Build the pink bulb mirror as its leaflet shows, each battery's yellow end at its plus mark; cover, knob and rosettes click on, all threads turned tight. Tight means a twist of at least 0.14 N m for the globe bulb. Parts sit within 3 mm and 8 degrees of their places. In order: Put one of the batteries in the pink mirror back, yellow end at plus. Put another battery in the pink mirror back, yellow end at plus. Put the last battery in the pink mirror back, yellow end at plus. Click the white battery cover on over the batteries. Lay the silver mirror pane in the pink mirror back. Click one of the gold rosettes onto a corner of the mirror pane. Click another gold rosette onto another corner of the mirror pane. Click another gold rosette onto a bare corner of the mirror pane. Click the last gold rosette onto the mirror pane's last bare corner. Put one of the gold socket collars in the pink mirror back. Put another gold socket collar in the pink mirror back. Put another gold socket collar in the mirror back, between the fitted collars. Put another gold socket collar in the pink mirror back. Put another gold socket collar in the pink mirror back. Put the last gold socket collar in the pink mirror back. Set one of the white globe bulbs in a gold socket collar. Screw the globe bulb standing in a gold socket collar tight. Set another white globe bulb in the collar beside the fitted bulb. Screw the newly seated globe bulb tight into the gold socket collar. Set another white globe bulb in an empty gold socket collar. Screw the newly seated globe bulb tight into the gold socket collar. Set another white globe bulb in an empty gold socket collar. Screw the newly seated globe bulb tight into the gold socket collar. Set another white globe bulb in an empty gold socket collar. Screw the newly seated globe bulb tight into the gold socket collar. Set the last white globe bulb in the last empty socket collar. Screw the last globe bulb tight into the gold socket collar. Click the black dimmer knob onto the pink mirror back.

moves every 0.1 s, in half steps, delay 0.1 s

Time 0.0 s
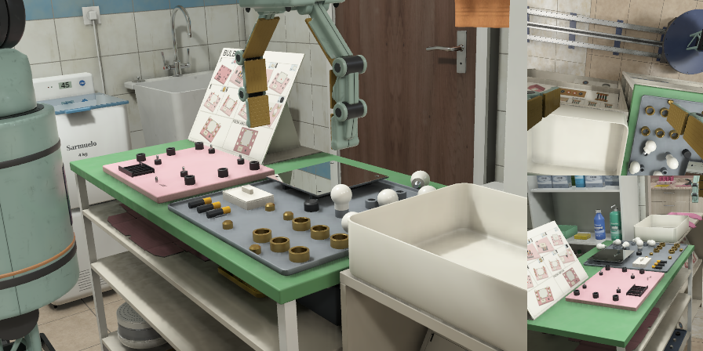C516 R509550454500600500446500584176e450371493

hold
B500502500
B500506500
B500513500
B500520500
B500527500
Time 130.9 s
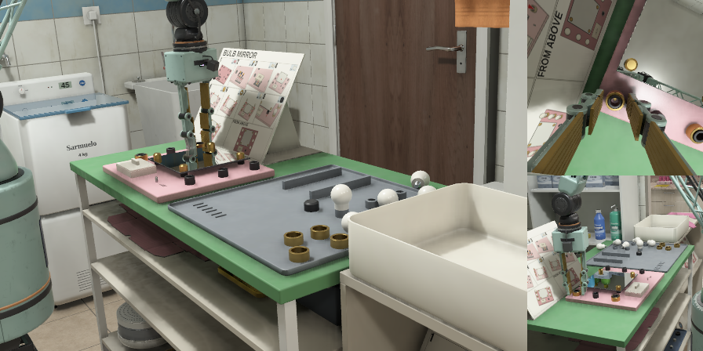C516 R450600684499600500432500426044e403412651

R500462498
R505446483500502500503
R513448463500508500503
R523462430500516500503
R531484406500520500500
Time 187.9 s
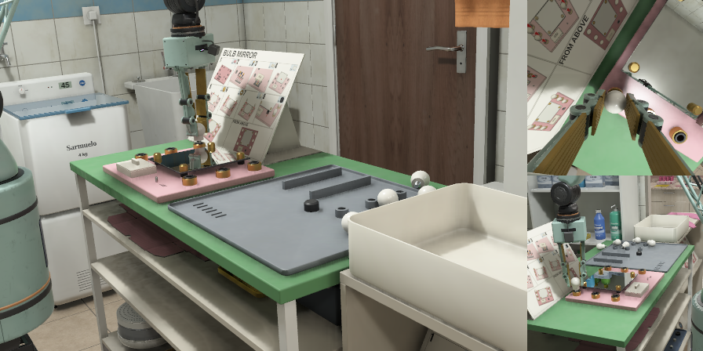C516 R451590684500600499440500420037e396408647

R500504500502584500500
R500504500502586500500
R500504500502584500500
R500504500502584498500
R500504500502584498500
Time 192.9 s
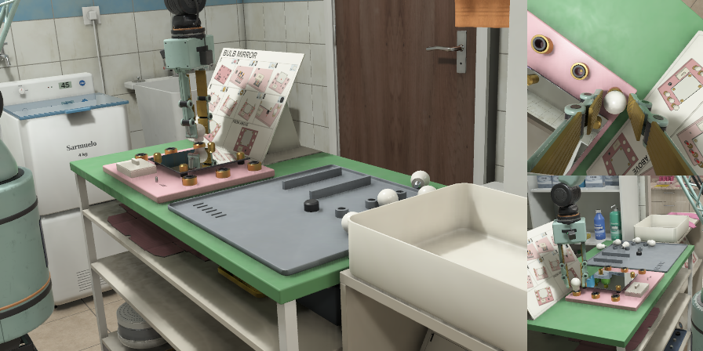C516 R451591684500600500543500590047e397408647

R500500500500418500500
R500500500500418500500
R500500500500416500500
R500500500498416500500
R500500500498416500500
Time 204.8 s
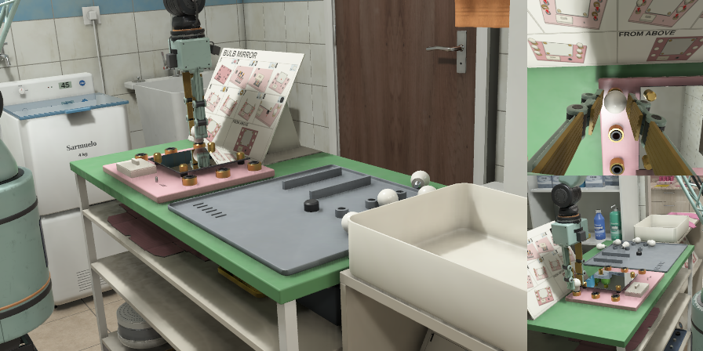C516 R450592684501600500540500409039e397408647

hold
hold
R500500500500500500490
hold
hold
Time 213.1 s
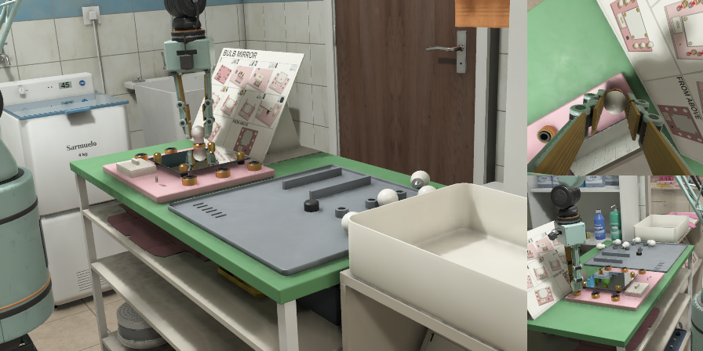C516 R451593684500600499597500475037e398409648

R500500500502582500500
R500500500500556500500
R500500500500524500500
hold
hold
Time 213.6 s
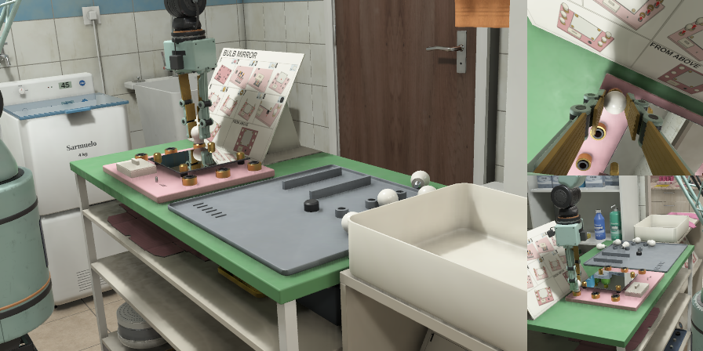C516 R451593684501600500575499434036e398409648

R500500500500502500515
hold
hold
hold
hold
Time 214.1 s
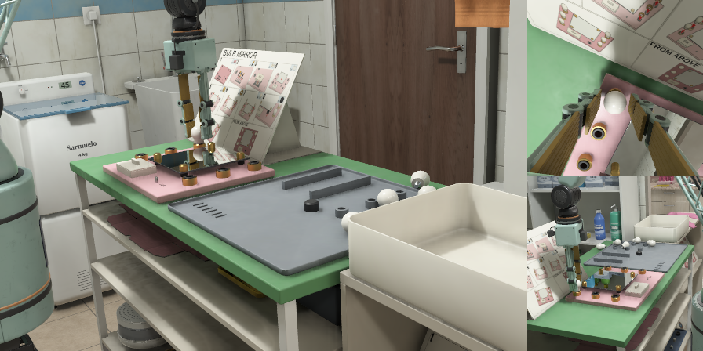C516 R451593684501600500574499433051e398409648

hold
R500482500
R500460498500500500494
R506438489502498500500
R518434476502496502500
R539452450505494505500
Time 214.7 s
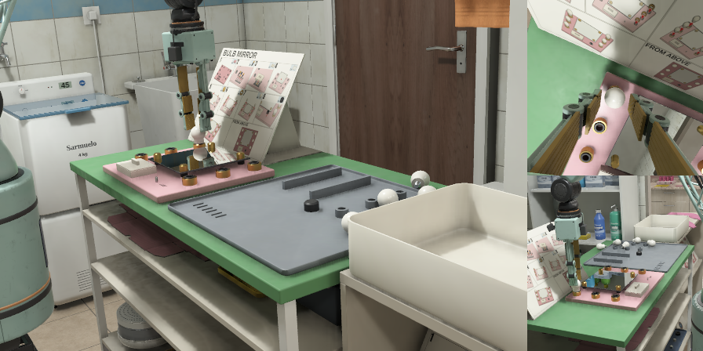C516 R451584683501600501575500434045e391404641

R559478427507490505500
R572496411507488505500
R570496409507488505500
R572498409507488505500
R570500409507488503500
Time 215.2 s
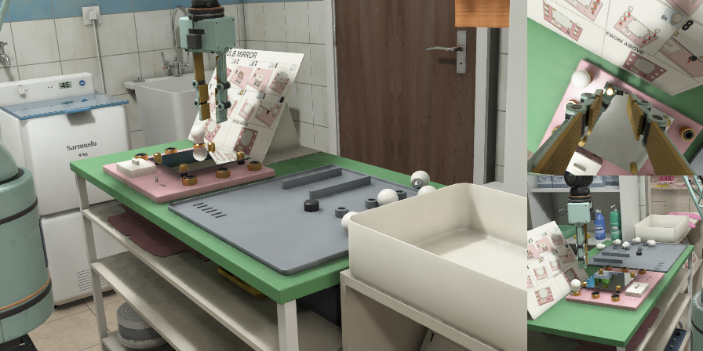C516 R465578665497600508580507441045e397404629

R572500409506488501500
R570500409506488501500
R570502409506488501500
R570500409506488501500
R572500409506488501500
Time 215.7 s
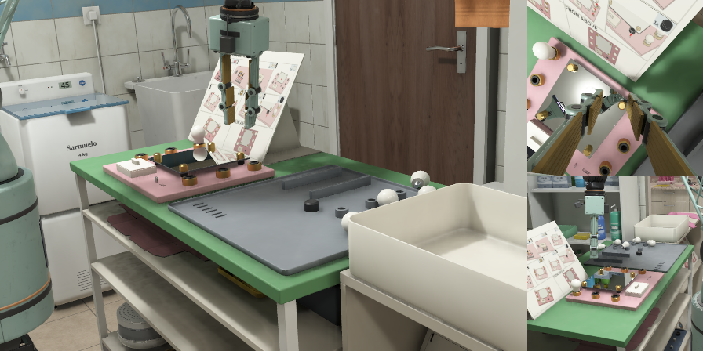C516 R485578639491598517587516452045e413410612

R572500409506488501500
R570500411506488501500
R570500411506488499500
R570502411508488498500
R570500409508490500500
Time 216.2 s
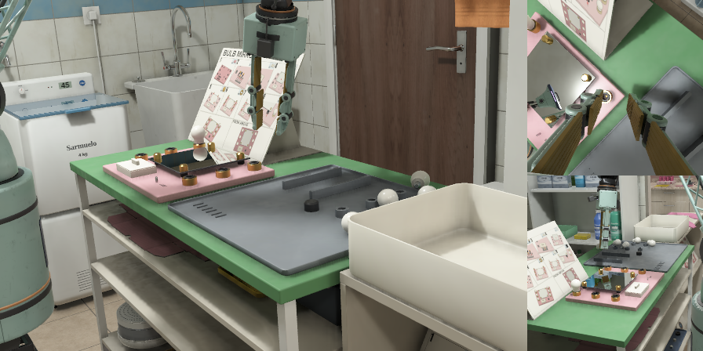C516 R503577615487596524591521464045e427419597

R572500409508490500500
R570500411508488500500
R568500411508488498500
R570502411508490498500
R570500411510490498500
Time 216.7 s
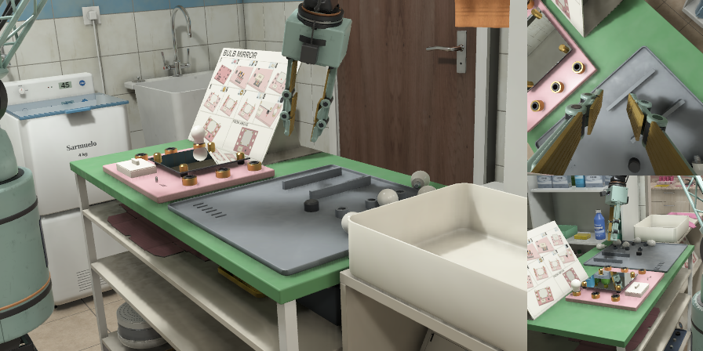C516 R520577593483594531594525475045e439429584

R570502411510488498500
R570502411510488498500
R571502413510490498500
R570502411510490500500
R571500413510490498500
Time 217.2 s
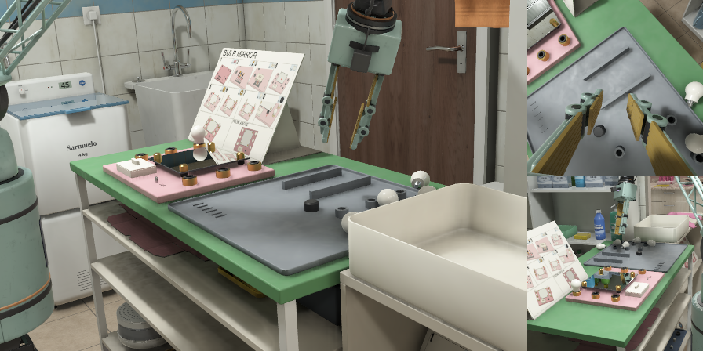C516 R538576569480590537596526488045e453447568

R569502415512490498500
R566502420512492498500
R559506427510492498500
R549506439508494498500
R545506447508494498500
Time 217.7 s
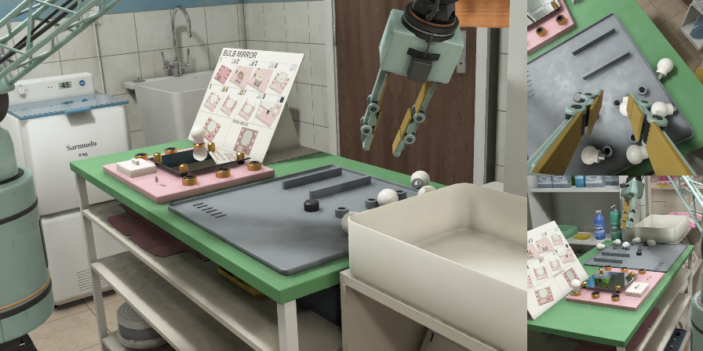C516 R556575545476587544596526501045e470480549

R530528468508496498500
R514562497506496499500
R498572521504498499500
R491560526
R490534520
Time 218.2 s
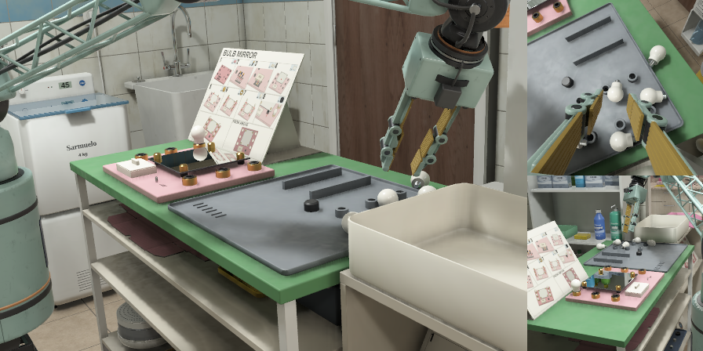C516 R560587542474584548596526505045e474493546

R494516511
R499506504
hold
R500500500500500500500
hold
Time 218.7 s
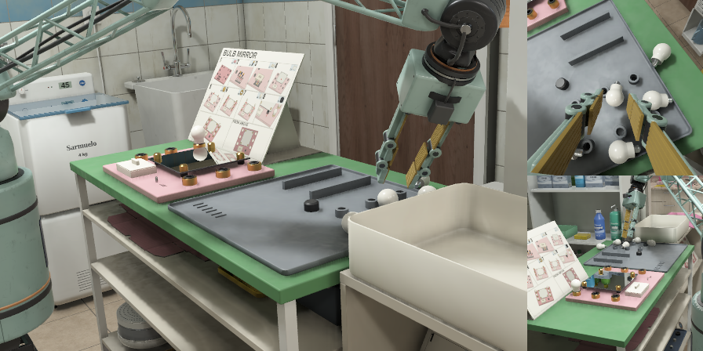C516 R559590544475584547597526505045e474490547

hold
R499506504
R497514507
R492526514
R489534518
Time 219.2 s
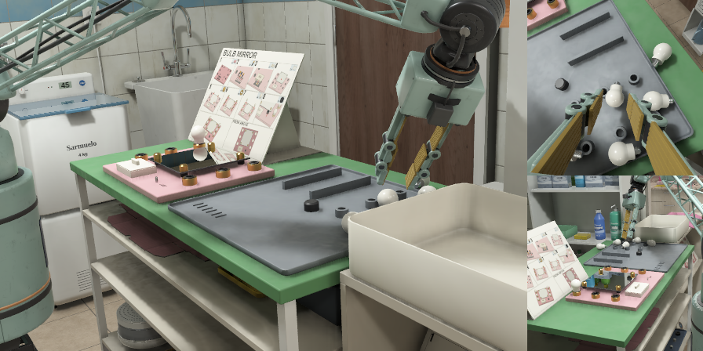C516 R559592545475584548596526505045e474490547

R490536520
R491530518
R494522511
R495512507
R498504502
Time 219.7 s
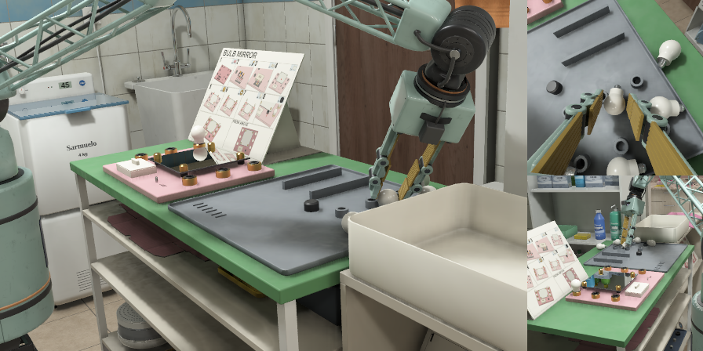C516 R556600549475584548596526505045e474489549

hold
hold
R500500500500500500485
hold
hold
hold
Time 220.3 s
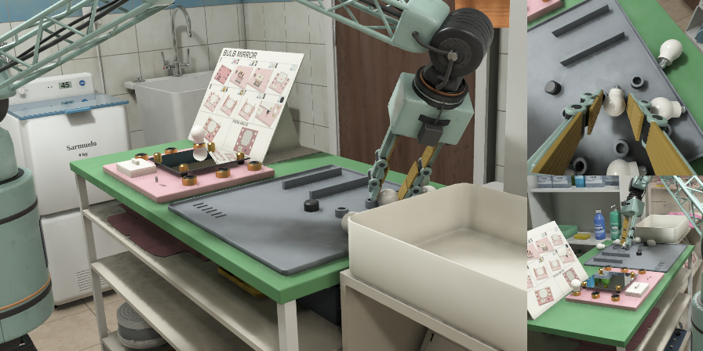C516 R556601550475584548596526505045e474488549

hold
hold
hold
R500500500500500500490
hold
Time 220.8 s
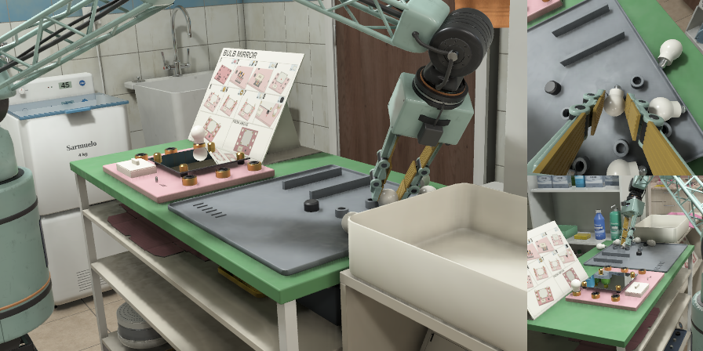C516 R556601550475584548597526505038e474488549

hold
R500482500
R500460500
R500432500
R498418502500498500500
R488406511504490497500
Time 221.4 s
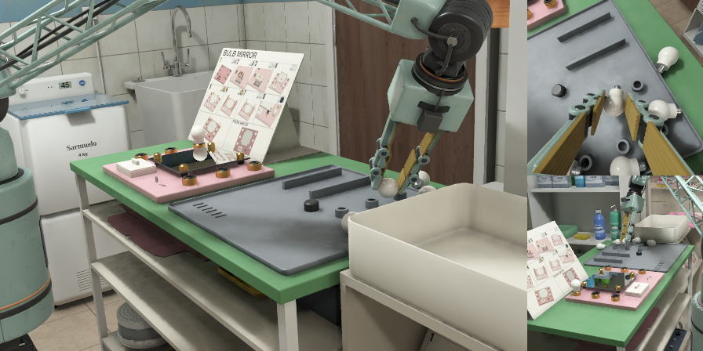C516 R556593550476585547597525505038e472484550

R474408523511480494500
R450438548520464486500
R430476569529448480500
R420496581532440475500
R418498579533440473500
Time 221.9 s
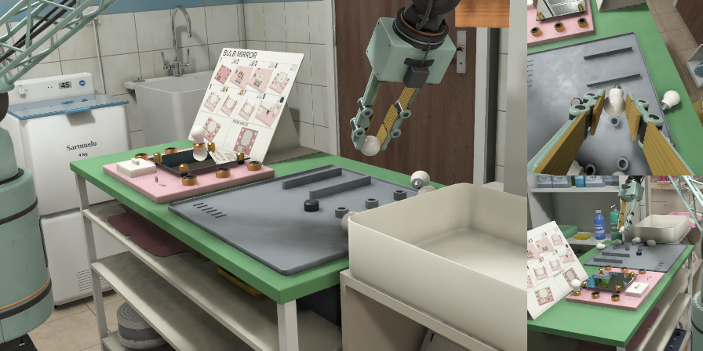C516 R547575559473582551594512531037e465467555

R418496581533442471500
R418498581533442471500
R418498581533442469500
R420498579532444467500
R420498579532446465500
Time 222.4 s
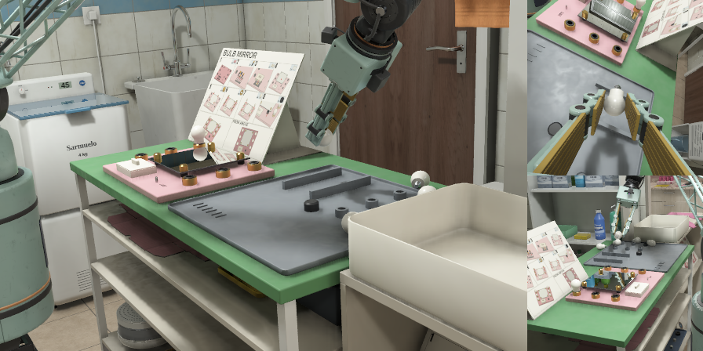C516 R525575581467575558564472572037e456452563

R420498581532446465500
R418498579532446465500
R418498581534446463500
R418498579533446461500
R420498579533446461500
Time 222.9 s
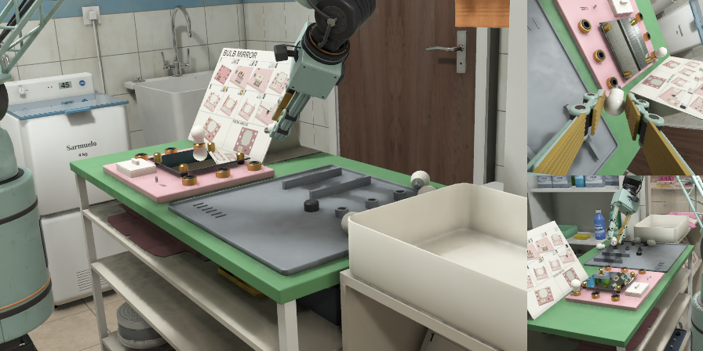C516 R504574602463570562510437577038e448439573

R420498579533446461500
R421500578531448461500
R421498578533448461500
R421498578531448461500
R423498576531448461500
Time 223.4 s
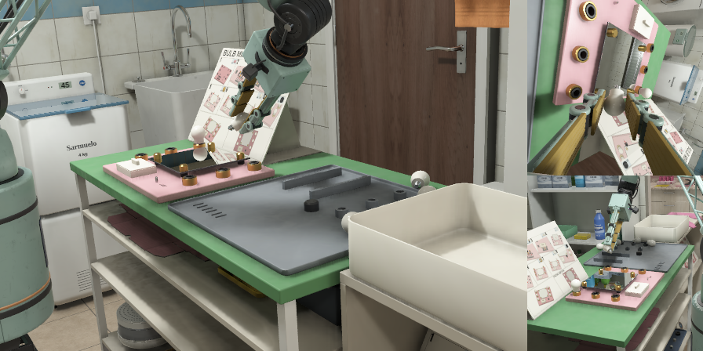C516 R481574625459566563447427542038e438428586

R421500576533448459500
R423500574533448459500
R423498576533448461500
R425498576531448461500
R427500573531448461500
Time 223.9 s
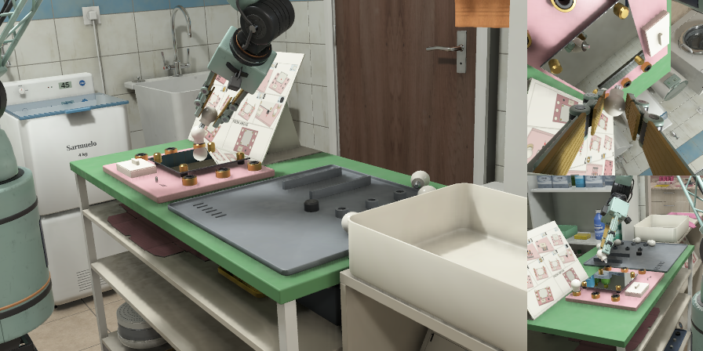C516 R461574645454565561414449490038e431421599

R426500571533448459500
R428498571533448461500
R428500569531448461500
R433508566530450464500
R447536551523460473500
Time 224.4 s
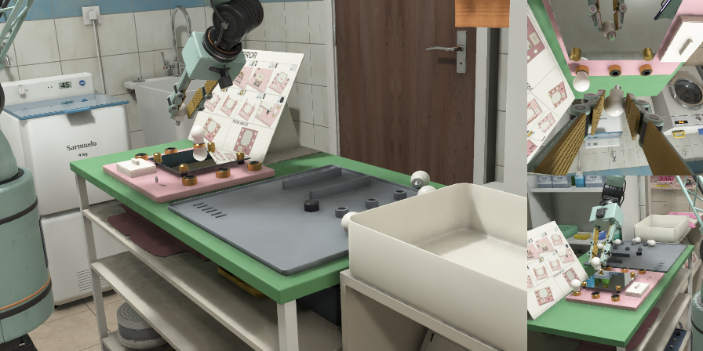C516 R442574663451567556420491440038e423416612

R468564535517474482500
R487572515511488492500
R496558503
R502536498
R500516500
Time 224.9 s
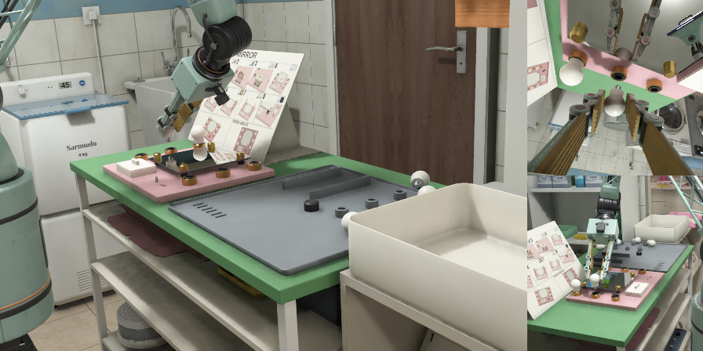C516 R436588669449566555431506428038e433424617

R500504500
hold
hold
R502502502
R505504503
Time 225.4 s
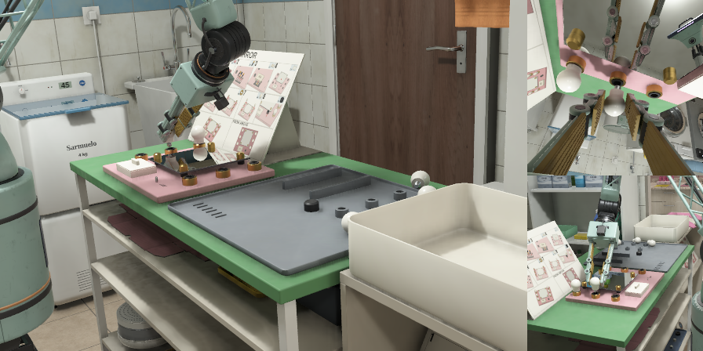C516 R436589669450567554431506428038e433423617

R504506501
R502508500
R500508500
R500508500
R500508500
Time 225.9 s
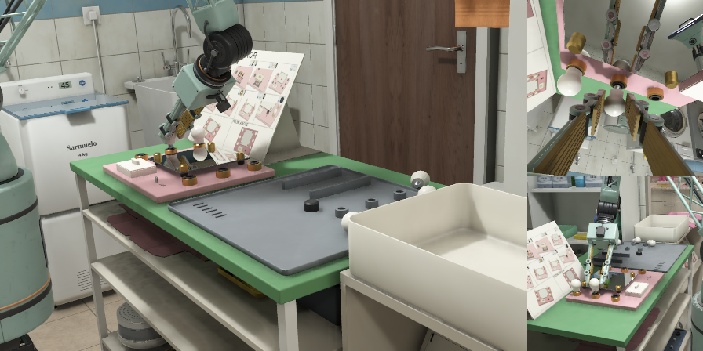C516 R436591670449567554431506428038e435425617

R500508500
hold
hold
R500500500500500500500
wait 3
R500500500500500500512
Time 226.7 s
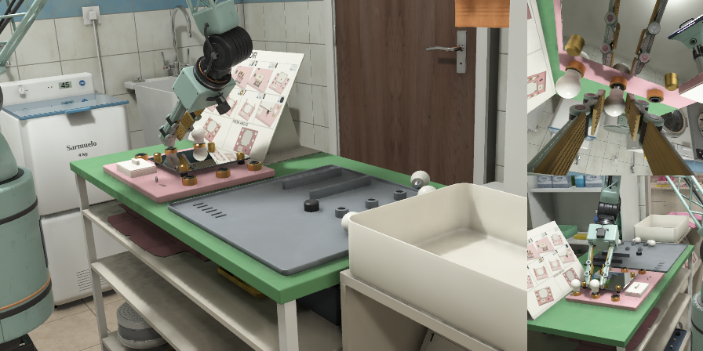C516 R436591670449567555431506428038e435425617

R500502500
hold
hold
hold
hold
R497496505495482474500
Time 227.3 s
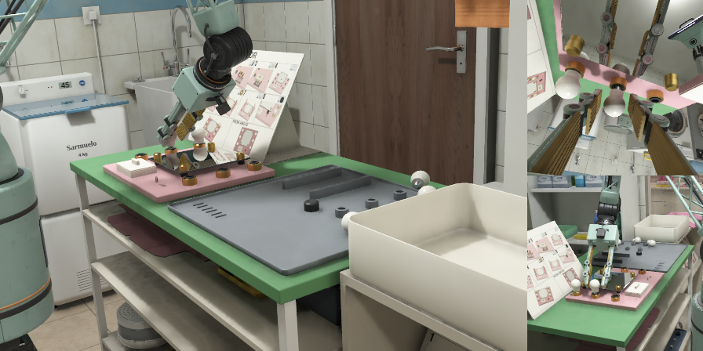C516 R436592670449567555431506428050e436426617

R498492509490470457500
R496488509490478467500
R502498502495492487500
hold
hold
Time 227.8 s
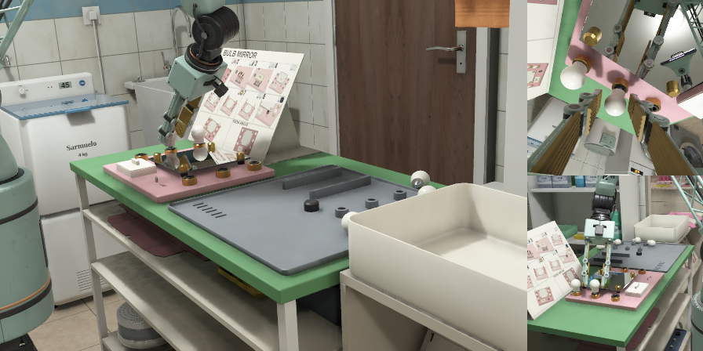C516 R436591671457579544444515419050e423417623

R497498505486494482500
R493496505472486463500
R488492511467482455500
R493494507467484457500
R493496507470484461500
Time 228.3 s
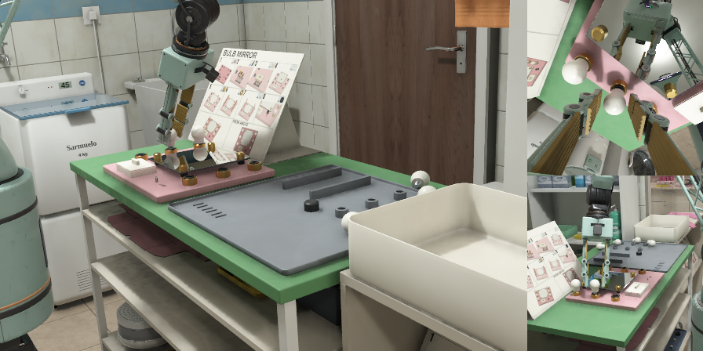C516 R434590672471591529454513412050e407409629

R493496505473486467500
R495500507476488472500
R495500505477488476500
R497500505480490481500
R498500502490494490500
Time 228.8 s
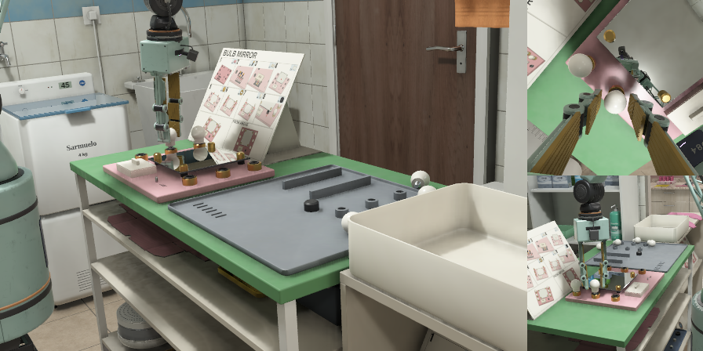C516 R433590673495600505467503406050e388402638

hold
hold
hold
R498500500500500500481
R498500498
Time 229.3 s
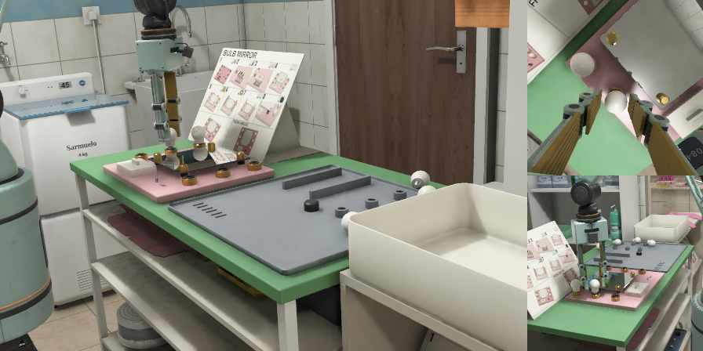C516 R433590673500600500470500405050e386402640

hold
hold
hold
hold
hold
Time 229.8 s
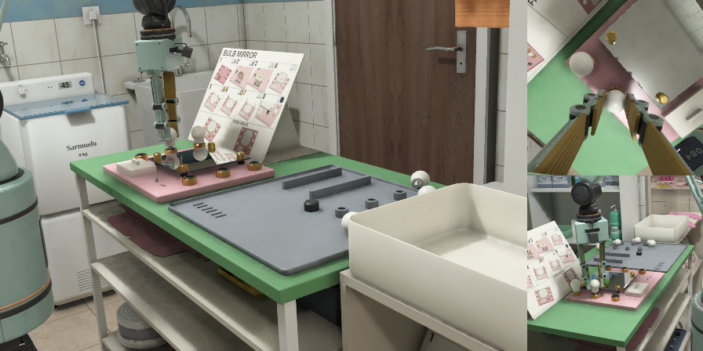C516 R432590673500600500470500405037e386402640

R500500500500500500491
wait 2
R500500500500534500500
R500500500500568500500
R500500500500584500500
R500500500500584500500
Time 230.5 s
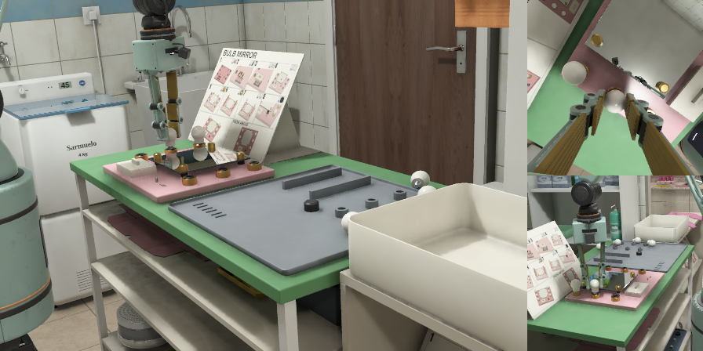C516 R432590673500600500435500424037e386402640

R500500500500582500500
R500500500500582500500
R500500500500582500500
R500500500500582500500
R500500500500584500500
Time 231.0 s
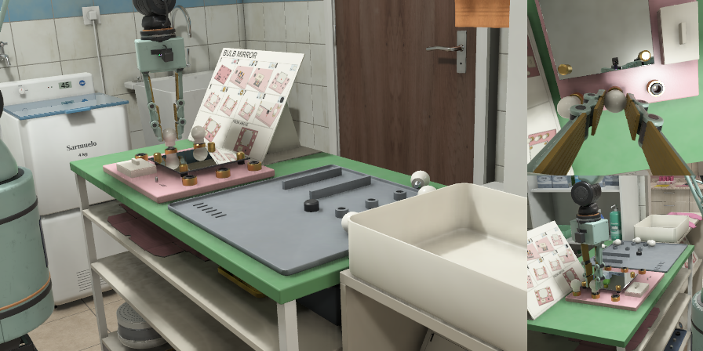C516 R433590673500600500402500482037e386402640

R500500500500584500500
R500500500500582500500
R498500498500582500500
R498500500500582500500
R498500500500582500500
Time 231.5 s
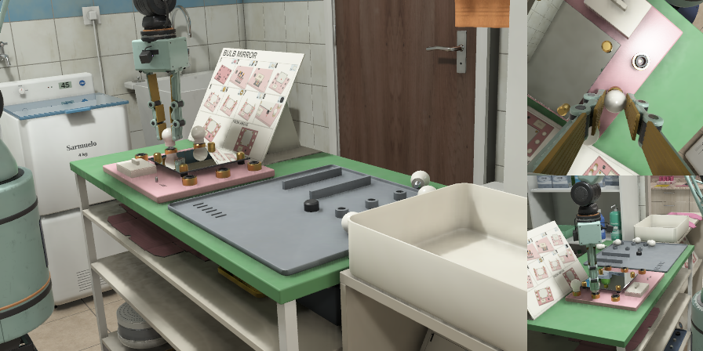C516 R433590673500600500417500556037e386402640

R498500500500584500500
R498500500500584500500
R498500500500582500500
R498500500500582500500
R498500500500584500500
